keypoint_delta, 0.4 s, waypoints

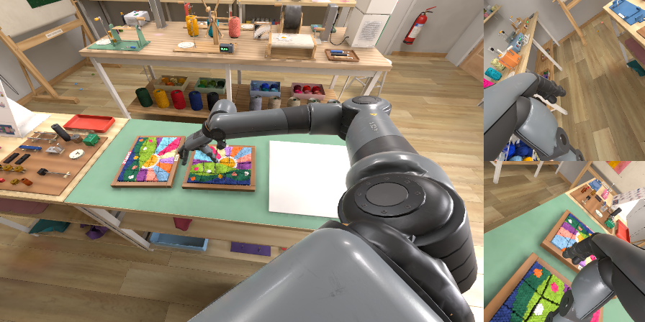R -158 526 439, 0 100 1, -100 0 0, 96, tips 17 -12 122, 29 105 124, 6 107 125, -13 40 66. L -632 323 46, 0 100 -1, 99 0 15, 96, tips 17 13 122, 29 -106 123, 6 -107 125, -18 -107 121. Base. Head -31 50. Camera 631, 0 77 64, 100 0 0

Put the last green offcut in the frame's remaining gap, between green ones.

R462448448496501473501500525t500500500i500501500m500500500r500500500 L500500500r500500500 B500500500
